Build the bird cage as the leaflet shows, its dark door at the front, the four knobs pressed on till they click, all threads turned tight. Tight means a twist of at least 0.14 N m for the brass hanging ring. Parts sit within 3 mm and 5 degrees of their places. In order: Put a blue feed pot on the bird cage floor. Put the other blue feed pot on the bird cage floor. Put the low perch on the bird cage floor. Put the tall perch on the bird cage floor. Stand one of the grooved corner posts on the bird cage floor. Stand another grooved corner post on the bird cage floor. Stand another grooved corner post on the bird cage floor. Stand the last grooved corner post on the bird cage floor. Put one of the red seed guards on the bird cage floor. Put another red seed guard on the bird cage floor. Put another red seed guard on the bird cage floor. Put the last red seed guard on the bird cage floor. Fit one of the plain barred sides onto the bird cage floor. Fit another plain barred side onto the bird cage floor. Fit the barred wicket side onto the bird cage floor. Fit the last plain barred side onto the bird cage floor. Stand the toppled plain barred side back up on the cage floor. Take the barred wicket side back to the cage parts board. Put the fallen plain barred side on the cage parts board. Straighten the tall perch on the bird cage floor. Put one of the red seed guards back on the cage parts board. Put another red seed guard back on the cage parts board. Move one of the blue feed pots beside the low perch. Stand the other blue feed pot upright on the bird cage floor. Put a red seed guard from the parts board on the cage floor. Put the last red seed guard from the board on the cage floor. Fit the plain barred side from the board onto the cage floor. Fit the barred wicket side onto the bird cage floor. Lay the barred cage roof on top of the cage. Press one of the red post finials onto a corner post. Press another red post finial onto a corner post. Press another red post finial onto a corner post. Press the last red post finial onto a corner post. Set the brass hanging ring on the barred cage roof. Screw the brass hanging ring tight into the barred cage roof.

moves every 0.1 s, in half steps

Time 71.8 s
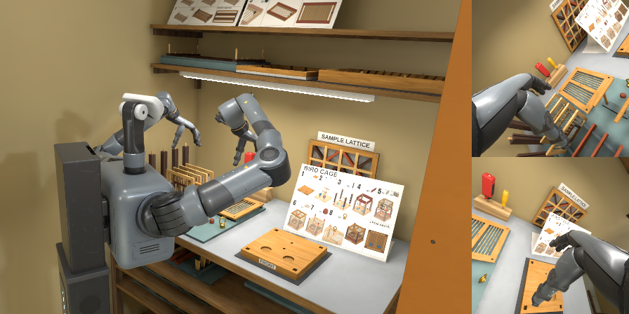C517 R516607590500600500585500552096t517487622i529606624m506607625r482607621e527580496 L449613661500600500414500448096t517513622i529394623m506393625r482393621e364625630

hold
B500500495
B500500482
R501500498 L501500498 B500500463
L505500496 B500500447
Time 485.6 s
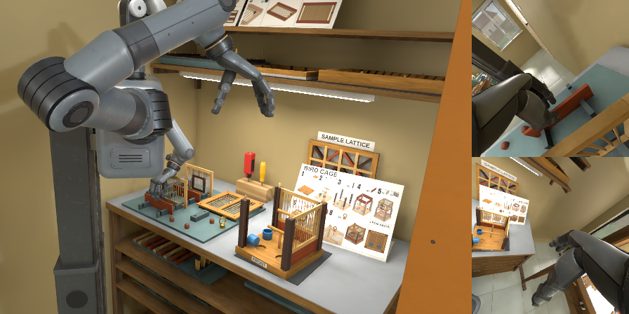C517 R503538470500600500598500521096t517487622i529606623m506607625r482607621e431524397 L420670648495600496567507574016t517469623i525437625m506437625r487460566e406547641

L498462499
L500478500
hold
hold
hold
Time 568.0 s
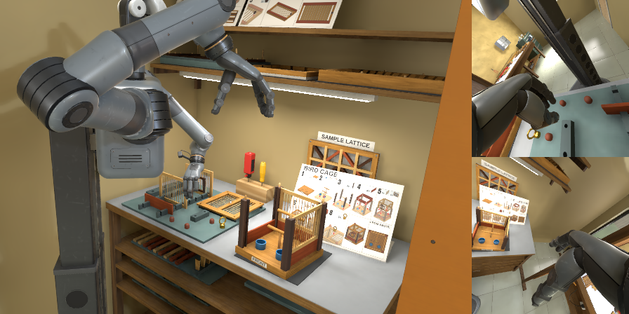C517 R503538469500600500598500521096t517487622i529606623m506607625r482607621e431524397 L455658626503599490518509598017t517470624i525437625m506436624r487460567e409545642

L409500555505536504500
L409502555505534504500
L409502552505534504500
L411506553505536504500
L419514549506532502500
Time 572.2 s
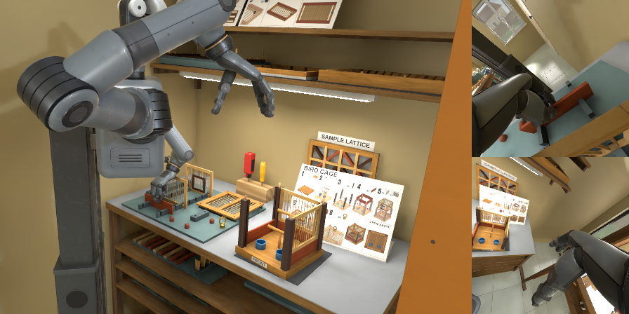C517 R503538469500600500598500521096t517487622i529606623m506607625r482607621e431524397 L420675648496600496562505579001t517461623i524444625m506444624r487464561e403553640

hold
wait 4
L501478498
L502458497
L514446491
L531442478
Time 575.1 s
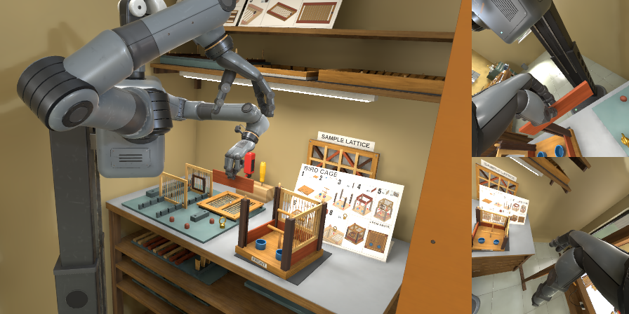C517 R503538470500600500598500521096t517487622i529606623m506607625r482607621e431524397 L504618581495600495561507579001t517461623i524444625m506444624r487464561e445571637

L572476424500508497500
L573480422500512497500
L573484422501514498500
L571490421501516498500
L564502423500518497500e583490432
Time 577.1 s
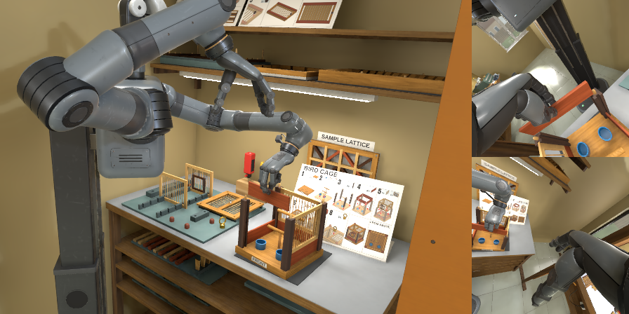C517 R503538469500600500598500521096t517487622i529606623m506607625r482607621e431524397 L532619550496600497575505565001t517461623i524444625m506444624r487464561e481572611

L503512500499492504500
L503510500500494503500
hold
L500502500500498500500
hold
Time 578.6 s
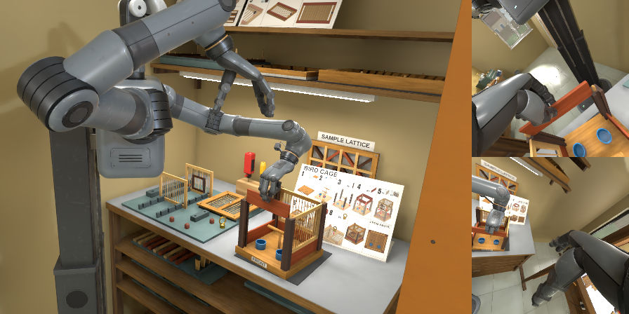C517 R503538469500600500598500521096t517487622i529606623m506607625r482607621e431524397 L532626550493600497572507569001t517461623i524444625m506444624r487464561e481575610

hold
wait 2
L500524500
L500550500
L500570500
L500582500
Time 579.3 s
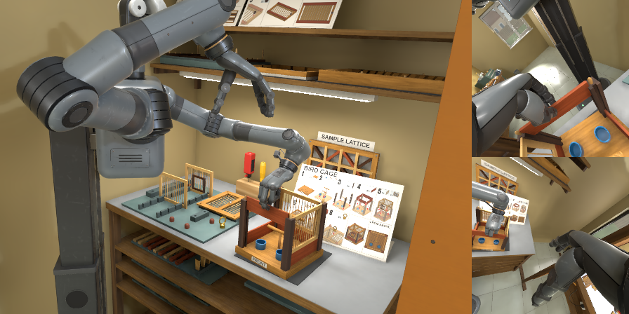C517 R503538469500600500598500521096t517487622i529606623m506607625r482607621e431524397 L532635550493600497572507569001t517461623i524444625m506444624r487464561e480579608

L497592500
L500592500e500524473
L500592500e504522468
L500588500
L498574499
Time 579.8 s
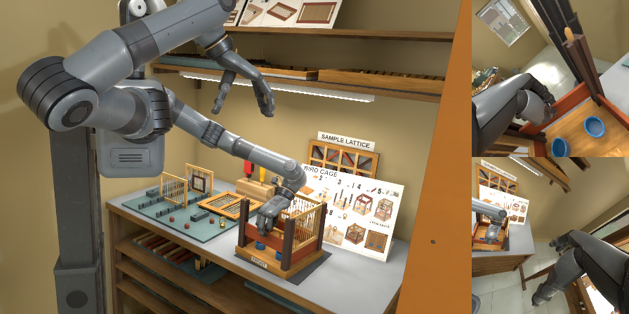C517 R503538469500600500598500521096t517487622i529606623m506607625r482607621e431524397 L532661550493600497572507569001t517461623i524444625m506444624r487464561e480586599

L500558500
L500542500
L499530502
L499516502
L500504500
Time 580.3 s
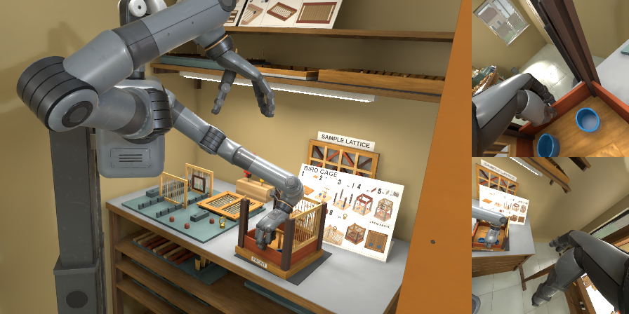C517 R503538469500600500598500521096t517487622i529606623m506607625r482607621e431524397 L532672550493600497572507569001t517461623i524444625m506444624r487464561e481589593

hold
hold
L500500500
hold
hold
L503502500
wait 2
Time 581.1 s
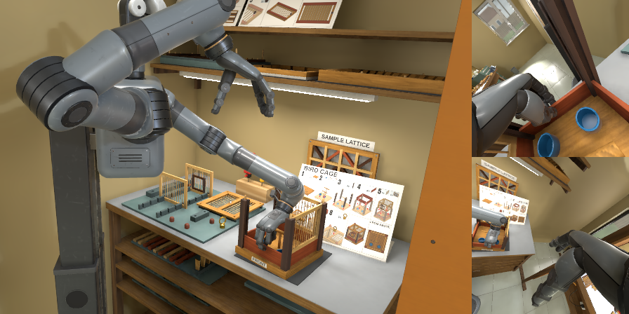C517 R503538469500600500598500521096t517487622i529606623m506607625r482607621e431524397 L532672550494600497572507569001t517461623i524444625m506444624r487464561e481589593

hold
Lt502485494i499509497m500507497
Lt499500500i500501500m500501500
Lt500501500i500499500m500499500
L500502500t500501500i500498500m500498500
Lt500501500i500498500m500498500
Lt500502500i500497500m500497500
Lt500506500i501495500m500495500r500499502
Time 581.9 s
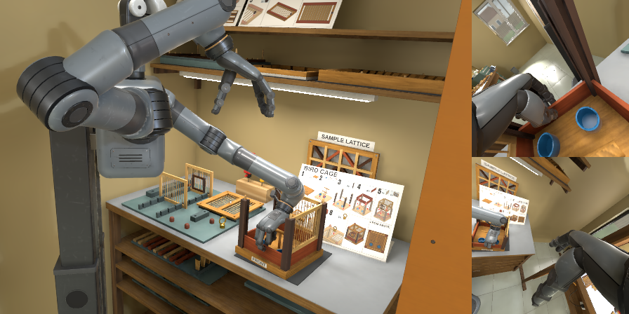C517 R503538469500600500598500521096t517487622i529606623m506607625r482607621e431524397 L532672550494600497572507569007t517464623i525440625m506441624r487464561e481589593

Lr500498504
hold
Lr500498504
L500488500r500498502
L500468500r500498502
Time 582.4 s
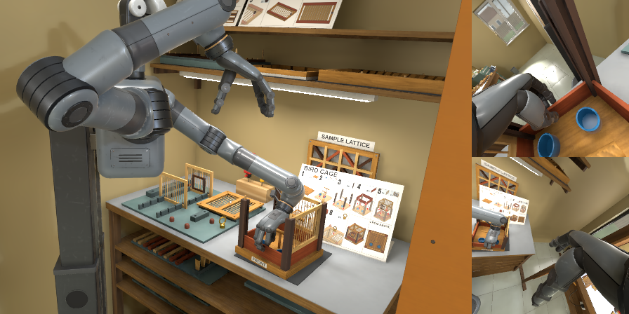C517 R503538469500600500598500521096t517487622i529606623m506607625r482607621e431524397 L532671550494600497572507569016t517469623i525436625m506437624r487461566e481589593

L499448502
L498434503
L495420506e495474546
L490406510e493468552
L482400517499500502500e485468556
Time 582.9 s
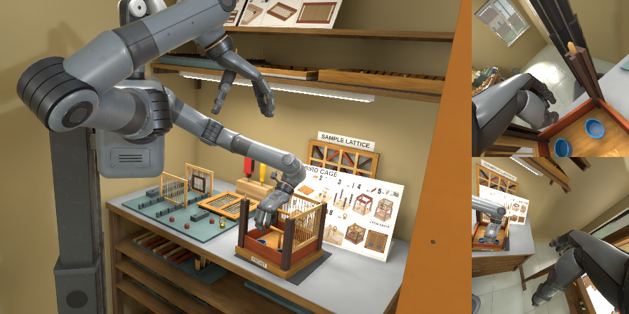C517 R503538469500600500598500521096t517487622i529606623m506607625r482607621e431524397 L531651551494600497572506569017t517470623i525436625m506437624r487460567e479583605

L474402525498498503500
L463408537498496503500
L453420547499496502500
L441434559498496503500
L436450567498496503500
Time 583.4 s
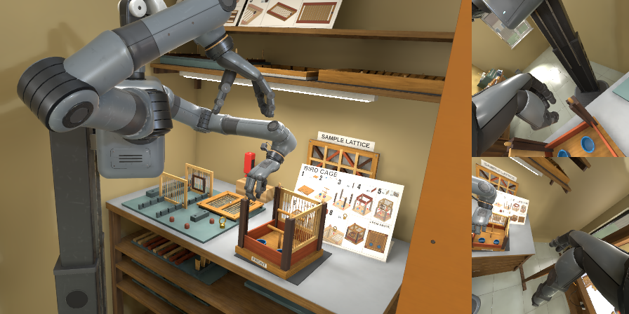C517 R503538469500600500598500521096t517487622i529606623m506607625r482607621e431524397 L520628562494600496570507571017t517470623i525436625m506437624r487460567e468576623

L434466573498494503500
L430480578e419464559
L430492580499496504500
L434500583499496504500
L435508584499496502500
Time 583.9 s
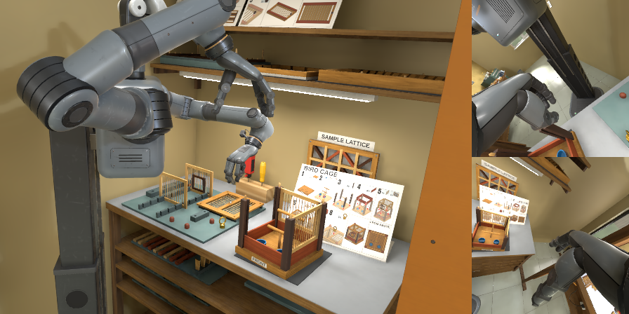C517 R503538469500600500598500521096t517487622i529606623m506607625r482607621e431524397 L502622583493600494567509574017t517470623i525436625m506437624r487460567e446567638

L435514584499496502500
L436520582
L436522582499498502500
L438522581500498500500
L435522581502498501500e452438504
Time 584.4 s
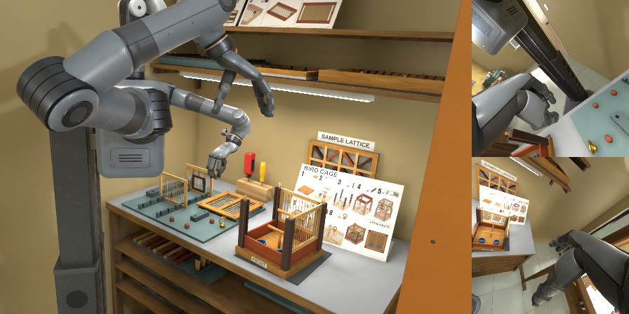C517 R503538469500600500598500521096t517487622i529606623m506607625r482607621e431524397 L484628606493599493565510576017t517470623i525436625m506437624r487460567e426554643

L435522581502496501500
R500500500 L436520579
L433520580501498498500
L434518578501498498500
L433514580
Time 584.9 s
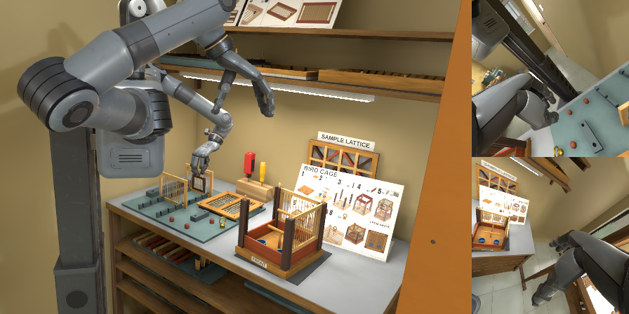C517 R503538469500600500598500521096t517487622i529606623m506607625r482607621e431524397 L466633628494600493563509578017t517470623i525436625m506437624r487460567e416537642

L433512580500498500500
L433512580501498498500
L433510580
L435508581503500500500
L433510580503500500500
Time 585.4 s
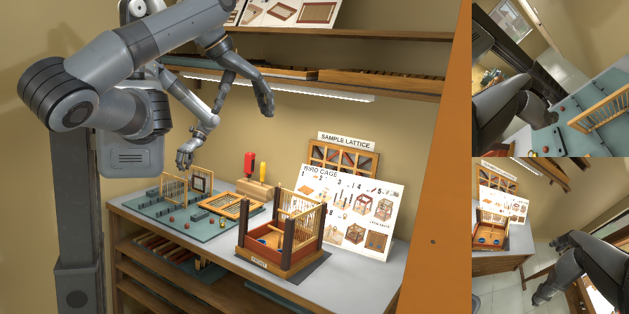C517 R503538469500600500598500521096t517487622i529606623m506607625r482607621e431524397 L447636650495600494562508578017t517470623i525436625m506437624r487460567e413529640

L437516575503500500500
L444524568503500500500
L459530549
L479534524
L495528506
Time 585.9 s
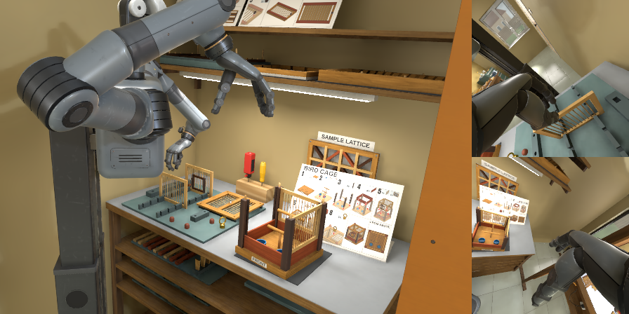C517 R503538470500600500598500521096t517487622i529606623m506607625r482607621e431524397 L434643666495600495562507578017t517470623i525436625m506437624r487460567e412534641

hold
hold
hold
hold
hold
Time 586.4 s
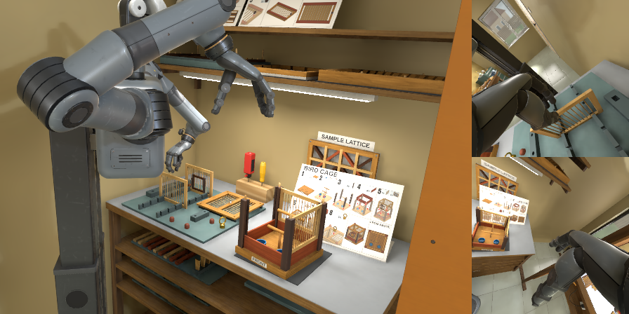C517 R503538469500600500598500521096t517487622i529606623m506607625r482607621e431524397 L434644666495600495562507578017t517470623i525436625m506437624r487460567e412536641

hold
L498518499
L498536499501500498500
L498538499
L498530499
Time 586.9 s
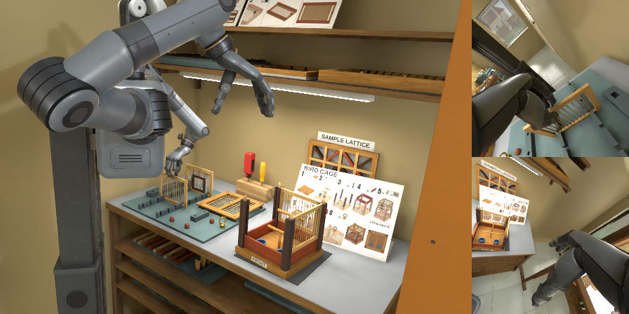C517 R503538469500600500598500521096t517487622i529606623m506607625r482607621e431524397 L434651665496600495562506578017t517470623i525436625m506437624r487460567e412541642

L500518500
hold
hold
hold
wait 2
L497500500
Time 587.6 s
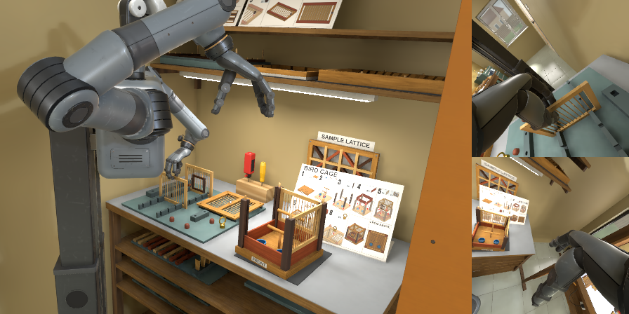C517 R503538469500600500598500521096t517487622i529606623m506607625r482607621e431524397 L434653665496600496562506578017t517470623i525436625m506437624r487460567e412543642

hold
hold
hold
Lt500497500i499507499m500505500
hold
Lm500505500
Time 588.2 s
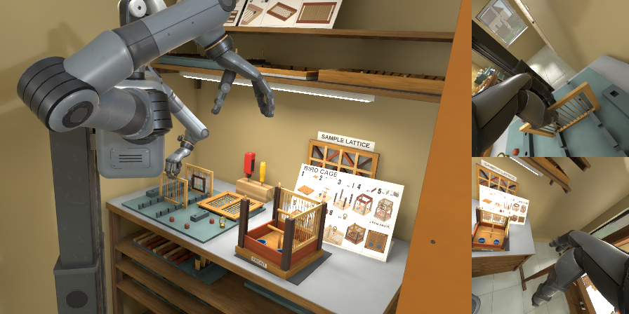C517 R503538469500600500598500521096t517487622i529606623m506607625r482607621e431524397 L433653665496600496562506578009t517467623i524442624m506441624r487460567e412542642

Lt500497500i500504500m500505500
Li500504500m500505500
Lt500497500i500504500m500505500
Lt500501500i500502500m500501500
Lt501489496i500505498m500505497r500500498
Lt503476491i499510496m500510494r500500497
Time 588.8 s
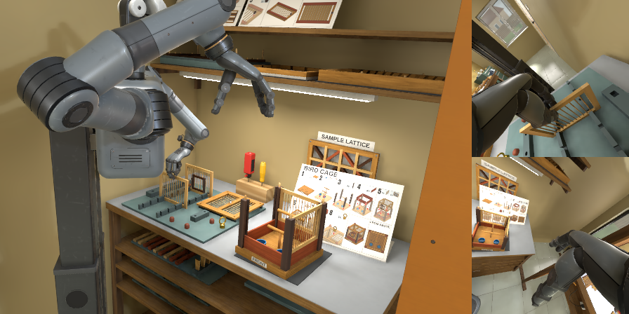C517 R503538469500600500598500521096t517487622i529606623m506607625r482607621e431524397 L433653665496600496562506578004t517466623i524446625m506446625r487460567e412542642

Lt504468485i499514493m500514491
Lt504470486i499514493m500514492r500500497
Lt504470486i499516493m500515492r500500497
Lr500500497
Lr500500497
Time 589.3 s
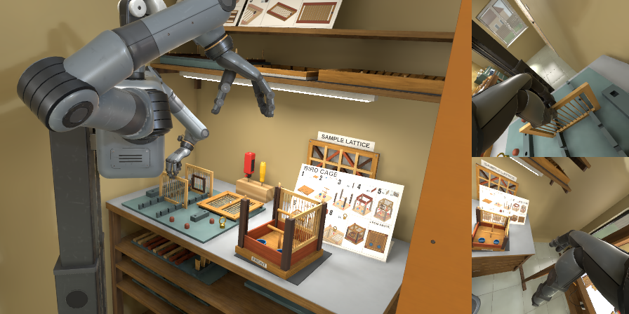C517 R503538469500600500598500521096t517487622i529606623m506607625r482607621e431524397 L433653665496600496562506578001t516463623i524446624m506446624r487460561e412542642

hold
Lt506470486r500504501
hold
hold
Lr500502501
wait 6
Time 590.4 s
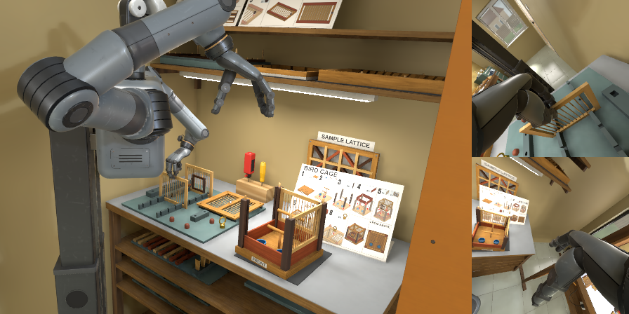C517 R503538469500600500598500521096t517487622i529606623m506607625r482607621e431524397 L433653665496600496562506578001t517463623i524446624m506446624r487465562e412542642

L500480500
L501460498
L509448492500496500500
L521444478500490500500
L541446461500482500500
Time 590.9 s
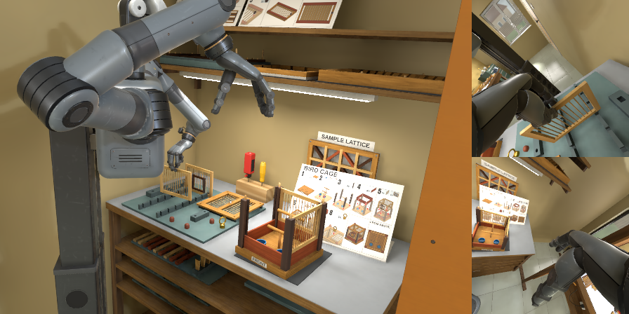C517 R503538470500600500598500521096t517487622i529606623m506607625r482607621e431524397 L437641662496600496558505582001t518463623i524446625m506447624r487465562e412533641

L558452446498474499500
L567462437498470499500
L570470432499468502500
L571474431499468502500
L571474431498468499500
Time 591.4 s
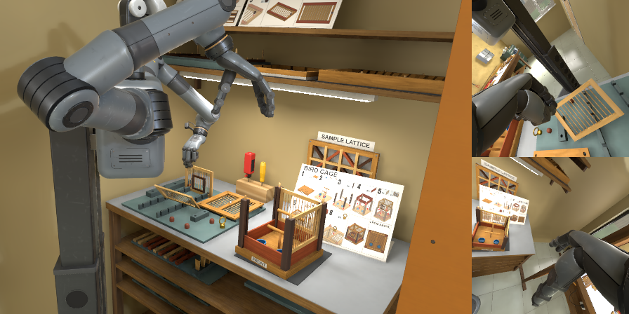C517 R503538469500600500598500521096t517487622i529606623m506607625r482607621e431524397 L456632645497600495532505595000t518456620i524447624m506454620r487465562e414525639

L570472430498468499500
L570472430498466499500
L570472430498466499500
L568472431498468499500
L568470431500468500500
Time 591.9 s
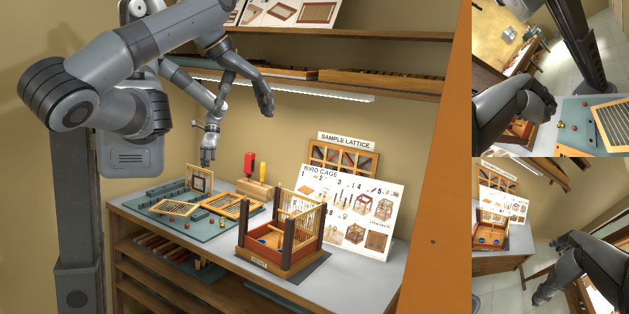C517 R503538469500600500598500521096t517487622i529606623m506607625r482607621e431524397 L475624625499600495502505600000t518455620i524447624m506455620r487465562e414521637

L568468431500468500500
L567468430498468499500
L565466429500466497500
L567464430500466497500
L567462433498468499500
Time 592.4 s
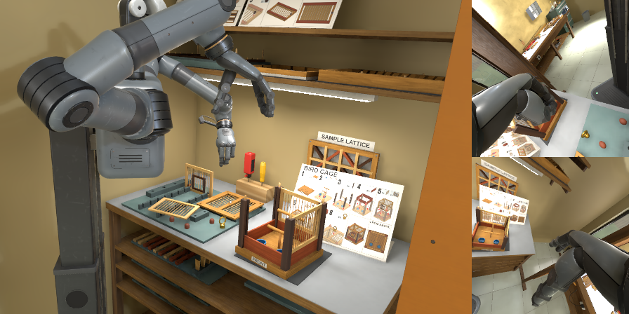C517 R503538469500600500598500521096t517487622i529606623m506607625r482607621e431524397 L493614606501600495471505595000t518455620i524447624m506455620r487465562e415521637

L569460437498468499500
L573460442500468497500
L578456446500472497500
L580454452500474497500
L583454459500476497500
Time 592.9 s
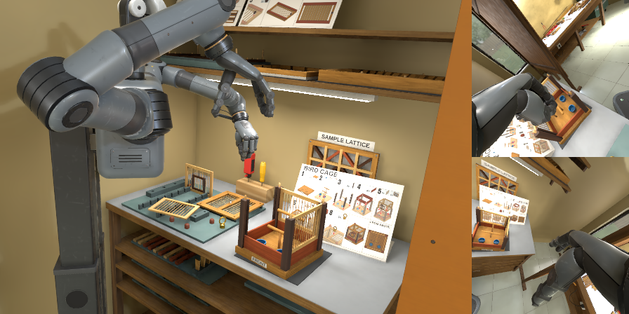C517 R503538469500600500598500521096t517487622i529606623m506607625r482607621e431524397 L514602591502600495446505584000t518455620i524447624m506455620r487465562e418534642

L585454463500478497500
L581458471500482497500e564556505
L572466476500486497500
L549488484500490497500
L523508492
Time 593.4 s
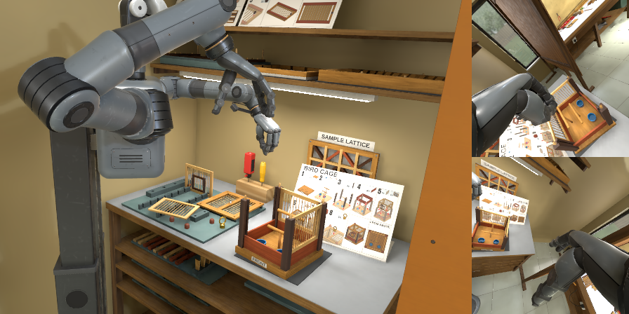C517 R503538469500600500598500521096t517487622i529606623m506607625r482607621e431524397 L531595584504600495436506576000t518455620i524447624m506455620r487465562e434549643

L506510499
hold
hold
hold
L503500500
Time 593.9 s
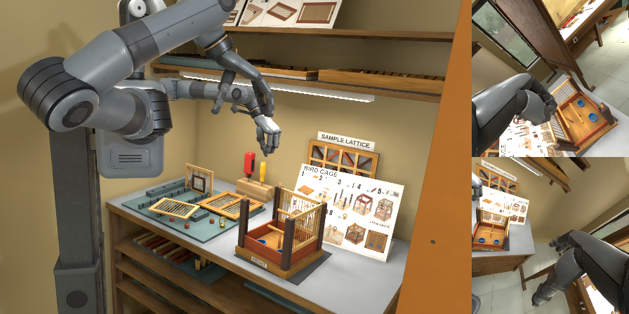C517 R503538470500600500598500521096t517487622i529606623m506607625r482607621e431524397 L532596585504600495436507576000t518455620i524447624m506455620r487465562e434550643

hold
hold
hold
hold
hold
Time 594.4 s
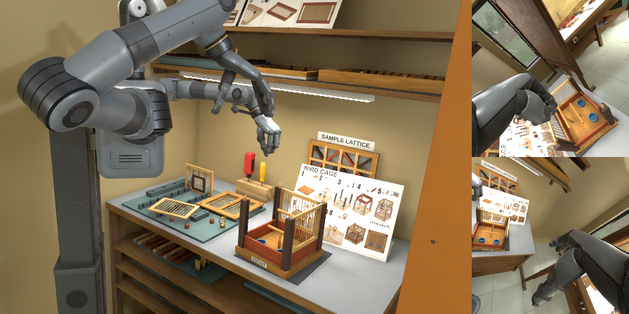C517 R503538470500600500598500521096t517487622i529606623m506607625r482607621e431524397 L532596585505600495436507576000t518455620i524447624m506455620r487465562e434550643

L505506504500492500500t499512503i501492500m500486504r500496502
L510514507498484499500t498518503i501488501m500484503
L513522510496476495500t498521503i501485501m500479504r500497503
L515528514496468495500t499514501i501489501m500486502r500498503
L514532515495466494500
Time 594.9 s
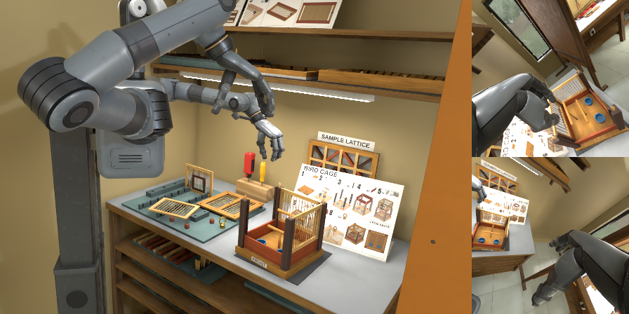C517 R503538469500600500598500521096t517487622i529606623m506607625r482607621e431524397 L535601587508599494421510561026t516475623i525432625m506433625r487460566e432551643

L511532516496466492500
L506532515497464490500t500500501
L504534515497464490500
L499534514497466490500i500501500
L494534515498466489500
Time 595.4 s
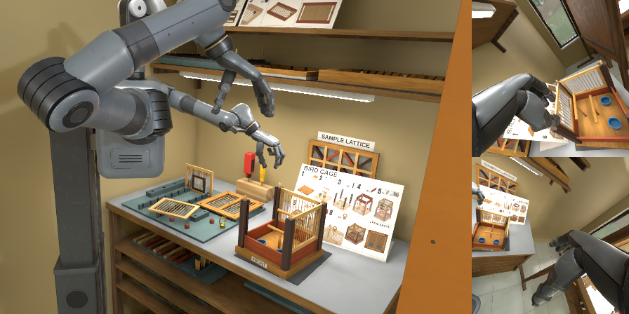C517 R503538469500600500598500521096t517487622i529606623m506607625r482607621e431524397 L537610591518598495407519532028t516476624i525431625m506431625r487460567e426557643

L487536518500466487500
L480538517500466487500
L471538516500466487500
L461538516501466486500
L452540517502466484500
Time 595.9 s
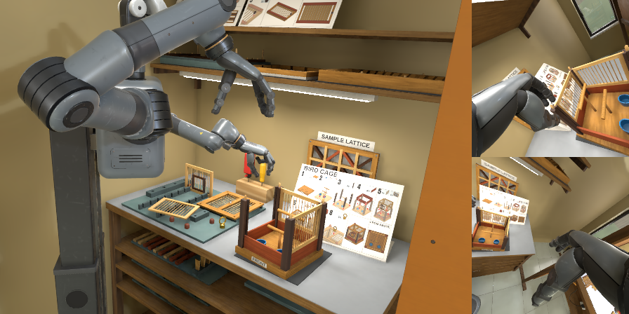C517 R503538470500600500598500521096t517487622i529606623m506607625r482607621e431524397 L529621596531595502405531501028t516476624i525432625m506431625r487460567e413574638

L444542518505466484500
L436542519505466484500
L427544521505468484500e401554422
L420546520508468483500e396542408
L417546521509468482500e396532395
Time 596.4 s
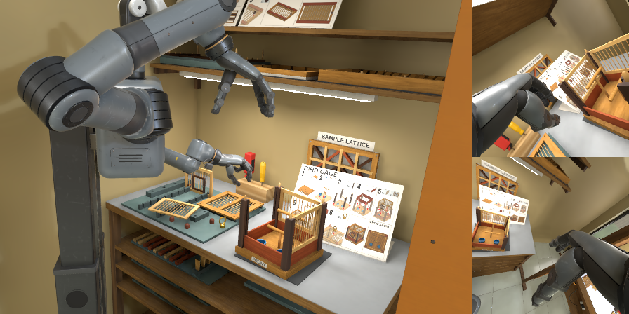C517 R503538470500600500598500521096t517487622i529606623m506607625r482607621e431524397 L510632602543588518415546474028t516476624i525432625m506431625r487460567e387591619

L416548520509470482500e403520388
L413550520512470481500e417506391
L414550518512470481500e434490411
L412550517512470484500e451480441
L411552516513470482500e467480463
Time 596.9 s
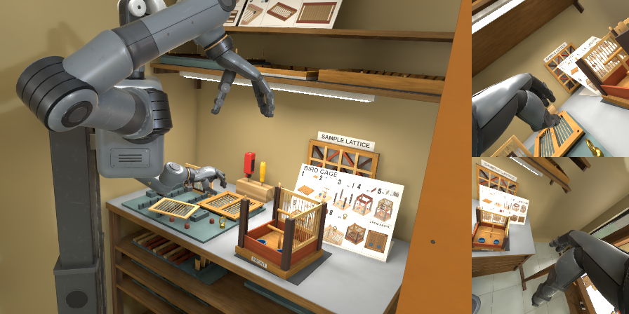C517 R503538469500600500598500521096t517487622i529606623m506607625r482607621e431524397 L486644607549577540435563458027t516476624i525432625m506431625r487460567e366590594

L412550514513472482500
L412548512515472484500
L410548508518472483500
L409548502519472484500
L408548499518472486500
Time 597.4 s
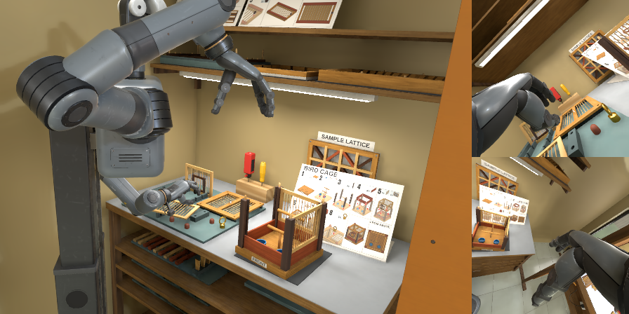C517 R503538469500600500598500521096t517487622i529606623m506607625r482607621e431524397 L461657610547561563458579455027t516476624i525432625m506431625r487460567e362589585

L408546496518472486500
L406548492520470487500
L408552494521470488500
L411554496521472488500
L427556508520476490500
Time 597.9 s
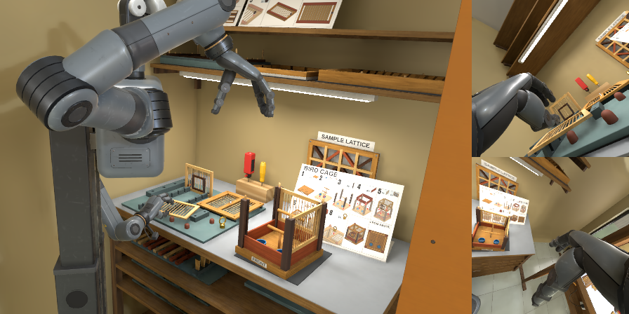C517 R503538469500600500598500521096t517487622i529606623m506607625r482607621e431524397 L435669609536542583479591463027t516476624i525432625m506431625r487460567e366597573

L446556519516480495500
L475544527510486497500
L497530528
L506514519
L502504507
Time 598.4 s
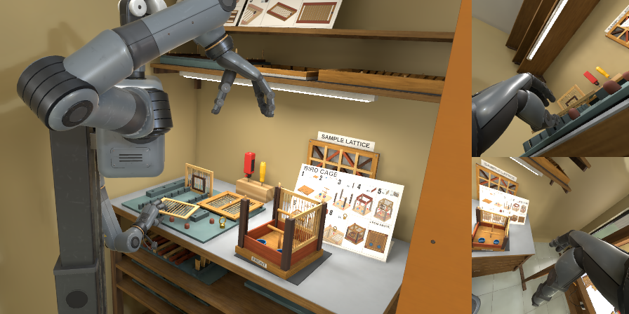C517 R503538470500600500598500521096t517487622i529606623m506607625r482607621e431524397 L431677614531535588484593468027t516476624i525432625m506431625r487460567e376605571

hold
hold
hold
hold
hold
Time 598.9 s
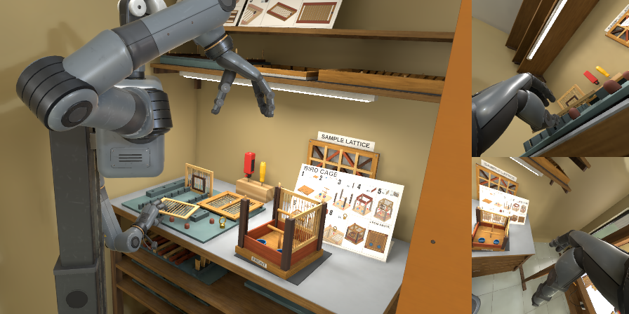C517 R503538469500600500598500521096t517487622i529606623m506607625r482607621e431524397 L431677614530536588484593468027t516476624i525432625m506431625r487460567e376605571

hold
L502504504502500504500
L504506508504500508500
L506508512503500510500
L506508512503500510500
